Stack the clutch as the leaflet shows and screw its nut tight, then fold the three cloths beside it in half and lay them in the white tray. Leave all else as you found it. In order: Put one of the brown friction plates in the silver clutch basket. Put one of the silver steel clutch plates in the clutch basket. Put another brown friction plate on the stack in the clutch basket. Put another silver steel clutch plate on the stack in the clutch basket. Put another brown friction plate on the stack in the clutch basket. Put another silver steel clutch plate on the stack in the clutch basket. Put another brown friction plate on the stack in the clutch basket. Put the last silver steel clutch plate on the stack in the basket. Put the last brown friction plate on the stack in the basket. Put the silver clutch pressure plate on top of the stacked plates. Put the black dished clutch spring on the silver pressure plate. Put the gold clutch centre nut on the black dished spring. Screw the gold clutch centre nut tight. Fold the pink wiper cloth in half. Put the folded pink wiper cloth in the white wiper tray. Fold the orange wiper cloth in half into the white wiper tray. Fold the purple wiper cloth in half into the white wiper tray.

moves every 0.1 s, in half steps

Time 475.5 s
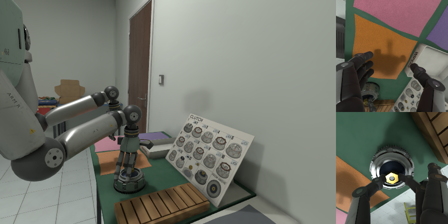C511 R460597414499600500480500402022t500479645i523585643m500520646r477582644e423552339 L432583480518598509571480567086t500552645i523450646m500449646r477449647e356558421

R500498498502532500500
R500498496500526500500i500501499
R498498496500514500500
hold
Ri500498501
hold
R500498498t500504499i500499501m500495499
Rt500501500i500501499m500501500
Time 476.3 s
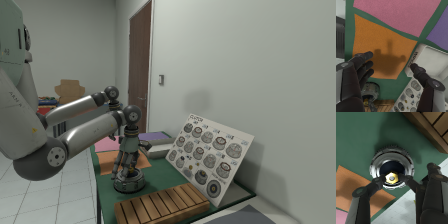C511 R460597414499600501465500406023t500479645i523583643m500520647r477581644e424551339 L432583480518598509571480567086t500552645i523450646m500449646r477449647e356558421

Rt500499500
hold
Rt500499500m500501500
Rt500498500
Rt500496500m500504500
Rm500503500
Ri500506497m500502500r500507496
Ri500511493r500512493
Rt500500499i500513491r500515490
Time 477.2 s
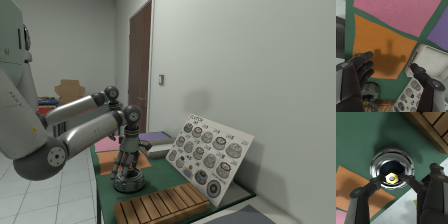C511 R460597414499600501465500406032t500474646i523590639m500524647r477587641e424551339 L432583480518598509571480567086t500552645i523450646m500449646r477449647e356558421

Ri500510492r500513490
Ri500508493r500508493
Ri500505495r500507494
Ri500504497
hold
